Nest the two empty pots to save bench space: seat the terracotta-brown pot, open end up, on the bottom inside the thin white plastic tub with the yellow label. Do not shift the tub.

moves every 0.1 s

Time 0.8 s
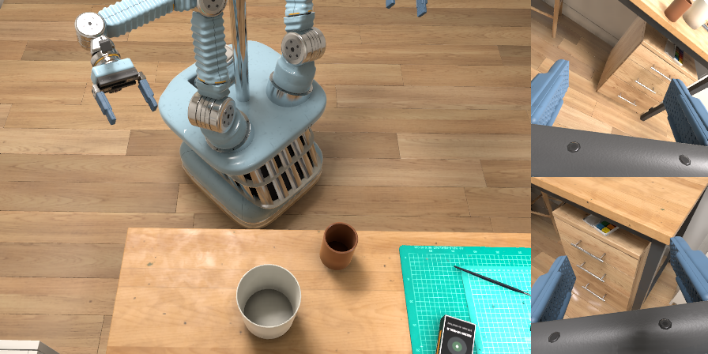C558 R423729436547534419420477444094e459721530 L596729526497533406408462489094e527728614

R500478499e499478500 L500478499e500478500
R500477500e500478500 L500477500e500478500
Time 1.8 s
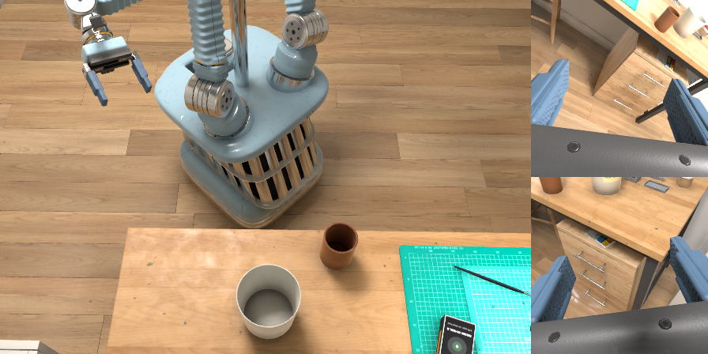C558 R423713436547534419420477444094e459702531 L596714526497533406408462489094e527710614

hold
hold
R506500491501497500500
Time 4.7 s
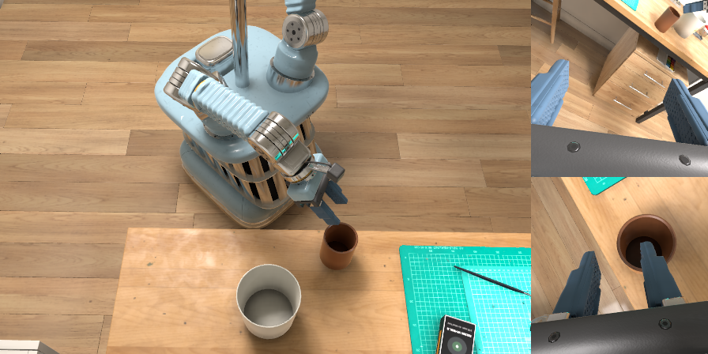C558 R538729371557579476461500408041e459712443 L596713525497533406408462489094e527710614

hold
hold
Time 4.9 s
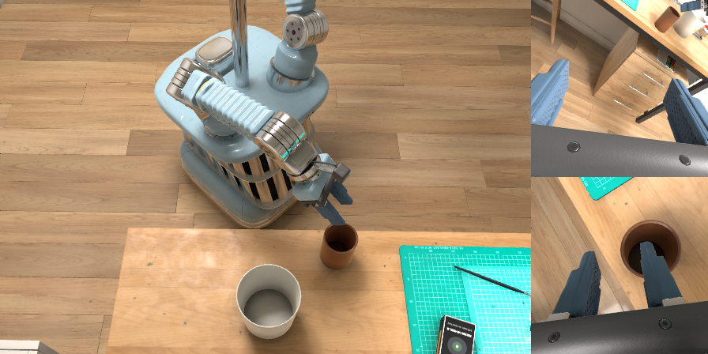C558 R539729371557579475460500408041e459712443 L596713525497533406408462489094e527710614

hold
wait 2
R498497500
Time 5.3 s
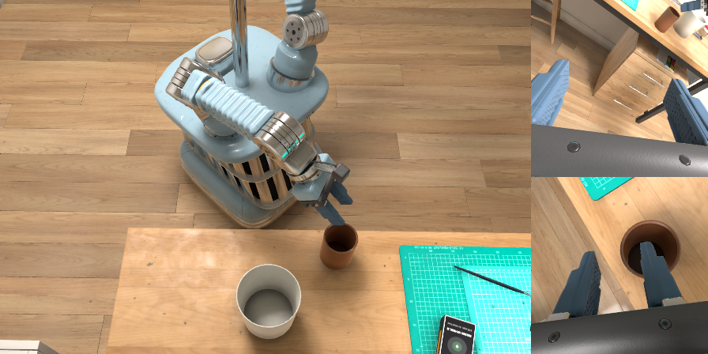C558 R539729371557579475460500408041e459712443 L596713525497533406408462489094e527710614

hold
hold
hold
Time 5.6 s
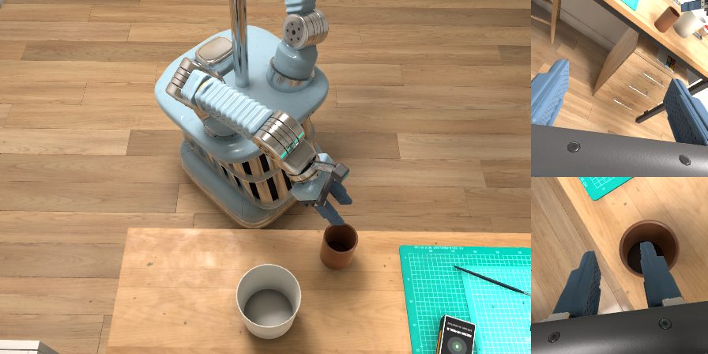C558 R539729371557579475460500409041e459712443 L596713525497533406408462489094e527710614

R503506499
R507514496
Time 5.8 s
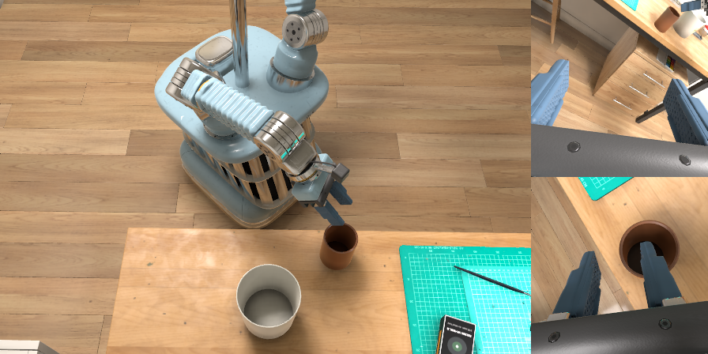C558 R539730370557579475460500409041e459712443 L596713525497533406408462489094e527710614

R509523494
R509526494499500499500
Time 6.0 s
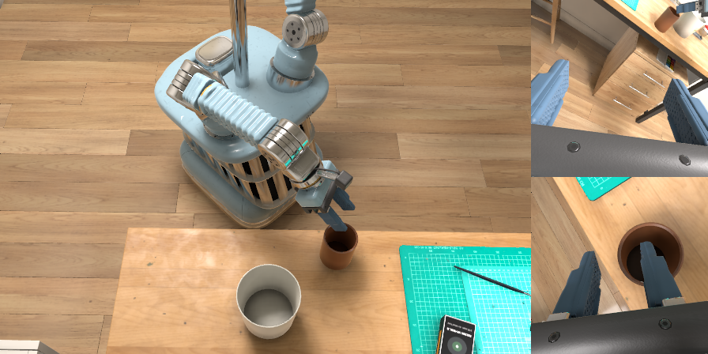C558 R541734369557579475460500409041e459713442 L596713525497533406408462489094e527710614

R507524496
R505517498e496503496
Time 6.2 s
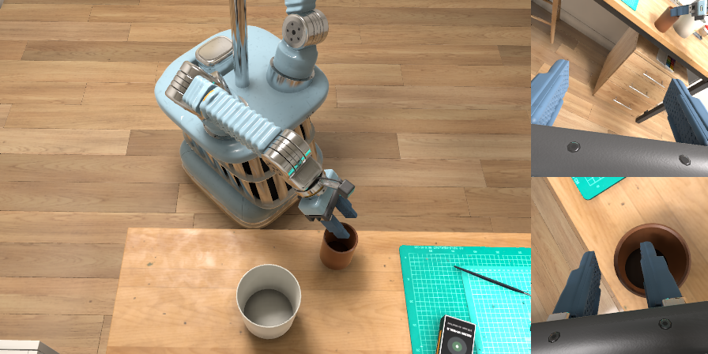C558 R543740368557578475460500409041e459713442 L596713525497533406408462489094e527710614

R502508500
hold
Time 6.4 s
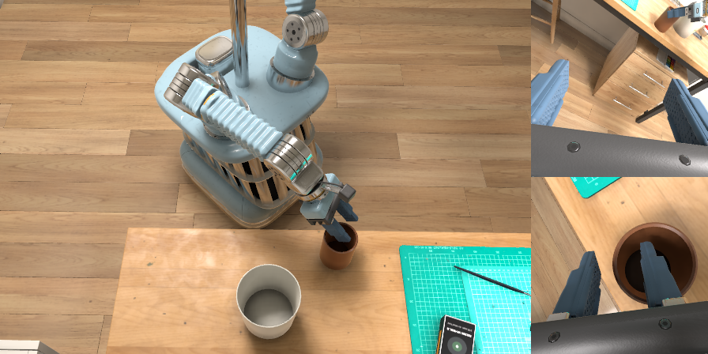C558 R544743367557578475460500409041e458714441 L596713525497533406408462489094e527710614

hold
R500498501500500500460
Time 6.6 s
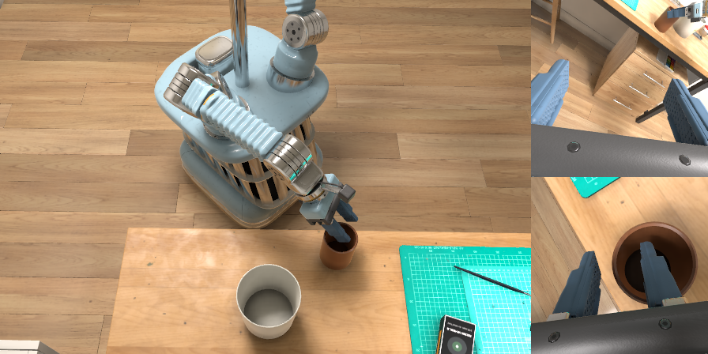C558 R544743368557578474460500409041e458714441 L596713525497533406408462489094e527710614

hold
hold
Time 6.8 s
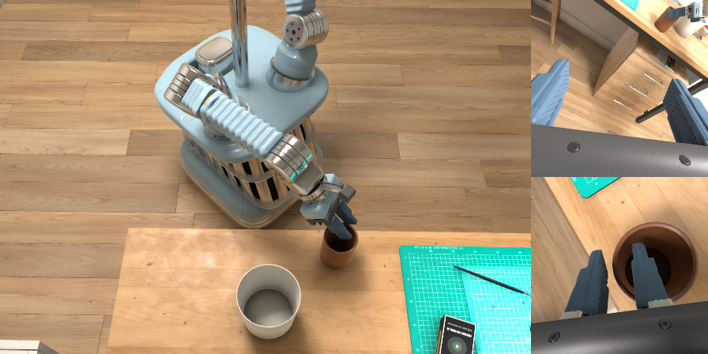C558 R544743368557578475460500409020e458714441 L596713525497533406408462489094e527710614

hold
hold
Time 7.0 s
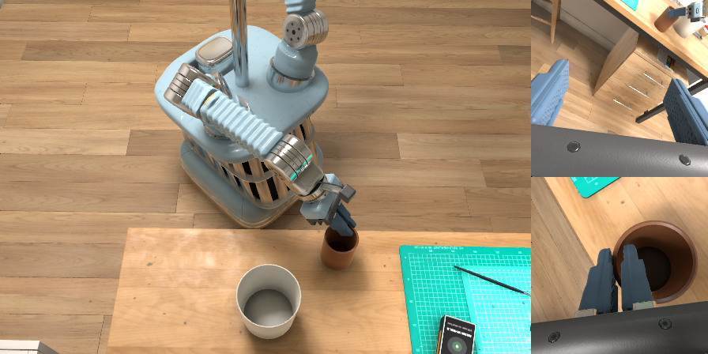C558 R544743368557578475460500409011e458714441 L596713525497533406408462489094e527710614

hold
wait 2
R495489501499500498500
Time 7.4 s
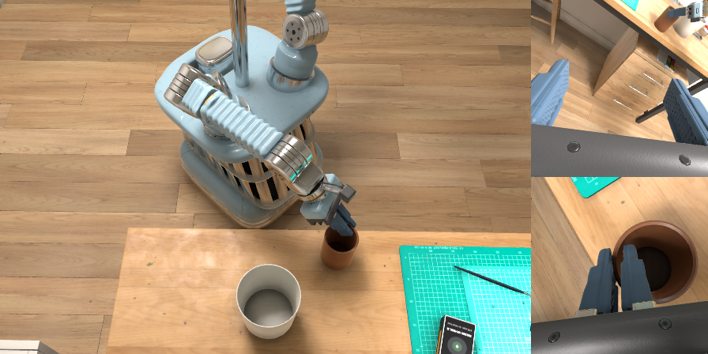C558 R544743368557578475460500408011e458714441 L596713525497533406408462489094e527710614

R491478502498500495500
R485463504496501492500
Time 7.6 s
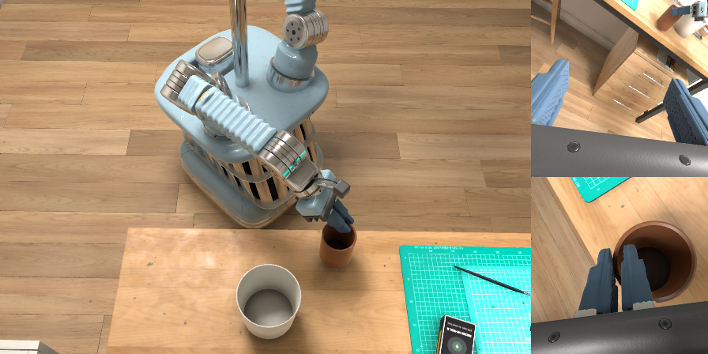C558 R541737368561575473460500409011e456713442 L596713525497533406408462489094e527710614

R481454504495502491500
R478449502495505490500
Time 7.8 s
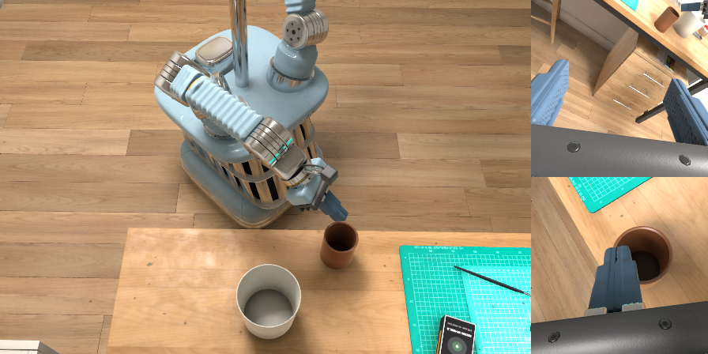C558 R537727369565569469458499409000e453710446 L596713525497533406408462489094e527710614

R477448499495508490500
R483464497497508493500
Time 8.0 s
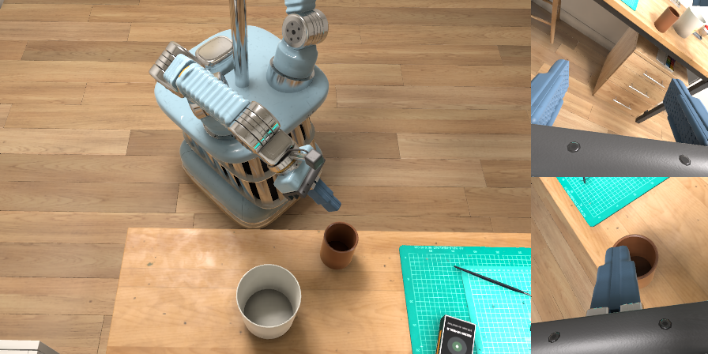C558 R533717368567564463452500412000e450707451 L596713525497533406408462489094e527710614

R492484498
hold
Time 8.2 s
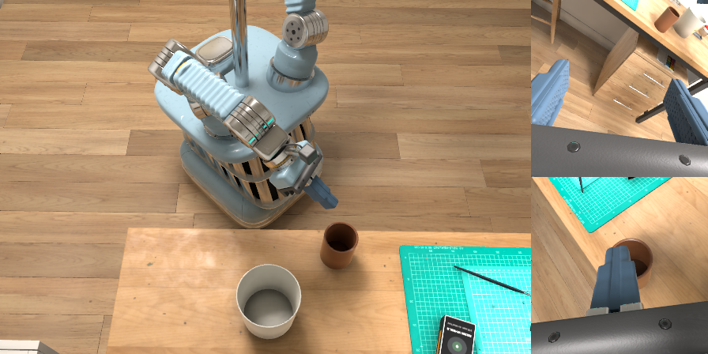C558 R532716368567563461450500413000e450707452 L596713525497533406408462489094e527710614

hold
hold
R503503501501501502540
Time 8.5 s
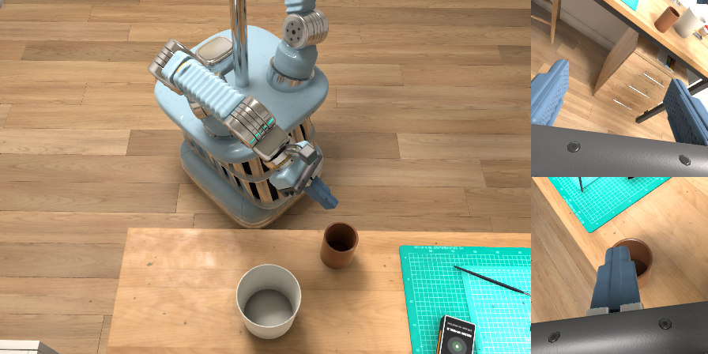C558 R532716368567563461450500413000e450707452 L596713525497533406408462489094e527710614

R509510502502503504540
R517521502504506507540
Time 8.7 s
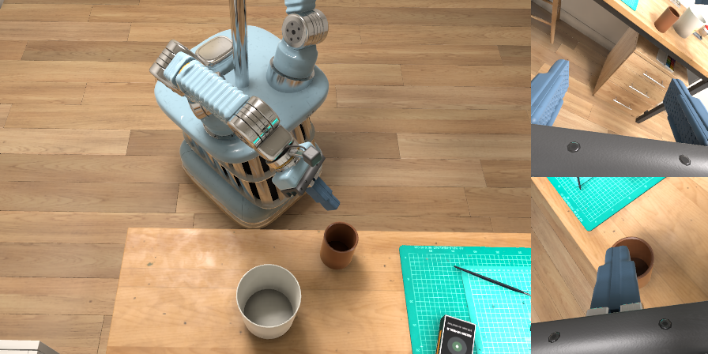C558 R534718368565565461449500414000e451707451 L596713525497533406408462489094e527710614

R521529503506508509540
R520533501506508509540
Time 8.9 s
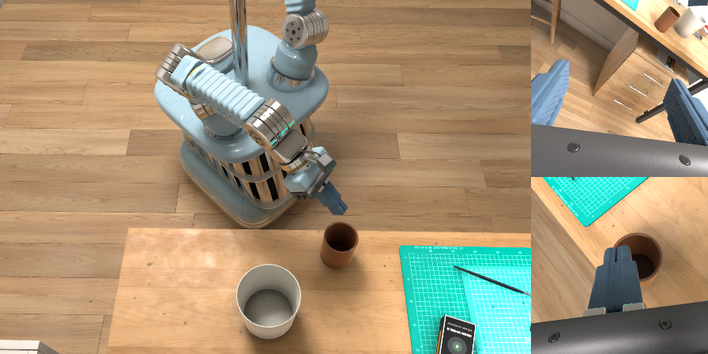C558 R538724368558571461444500417008e455708449 L596713525497533406408462489094e527710614

R517533499505507507534e520503495
R513531498503504504500e516501499
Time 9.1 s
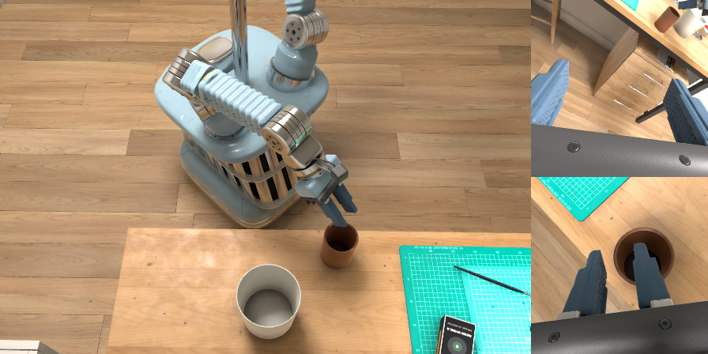C558 R542732368552575461440500420037e459709448 L596713525497533406408462489094e527710614

R509526497e508500500
R505520497
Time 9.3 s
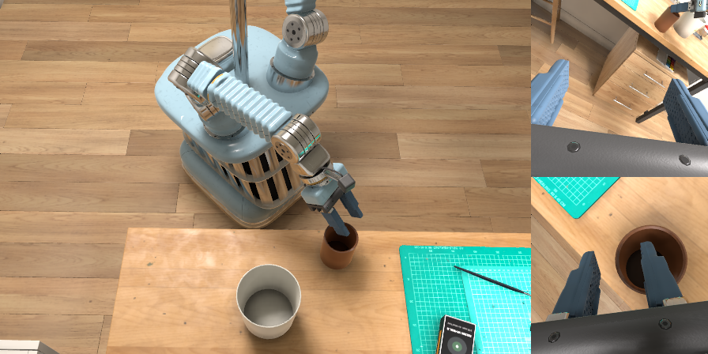C558 R544738367551577461439500421042e461709448 L596713525497533406408462489094e527710614

R503515498
R501508499
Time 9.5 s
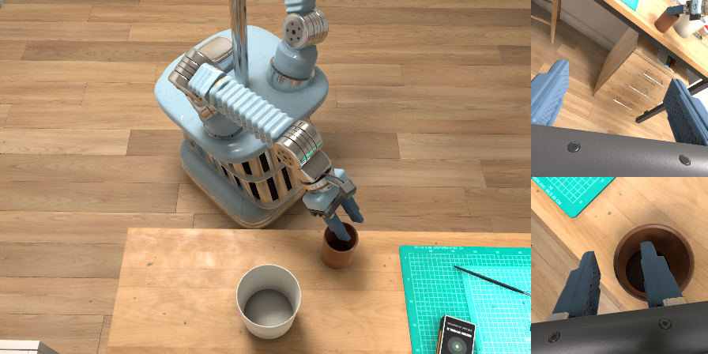C558 R545741367551577461439500421042e461709447 L596713525497533406408462489094e527710614

hold
hold
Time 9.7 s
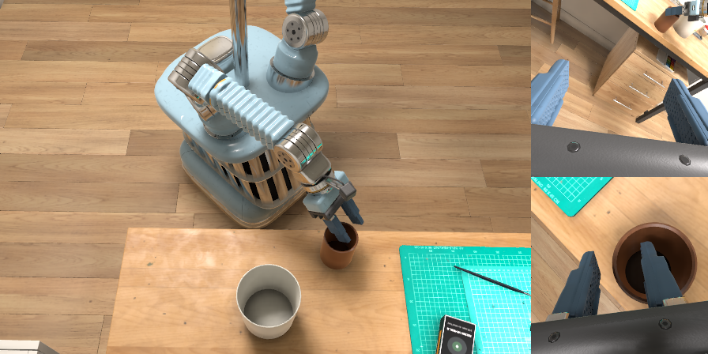C558 R545742366551577461439500421042e461709447 L596713525497533406408462489094e527710614

R500498500500500500460
R500498500500500500460
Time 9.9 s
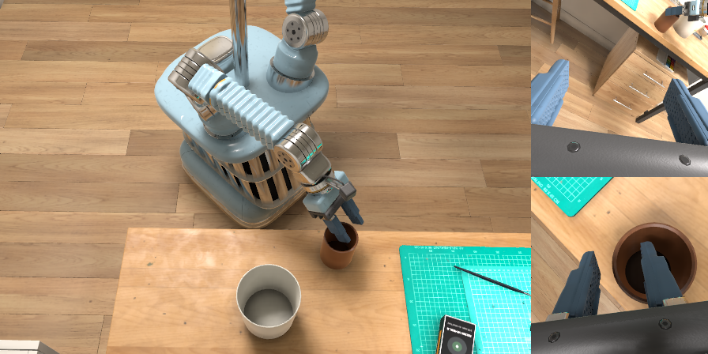C558 R545742366551577461439500421039e461709447 L596713525497533406408462489094e527710614

R499498501500500500461
hold
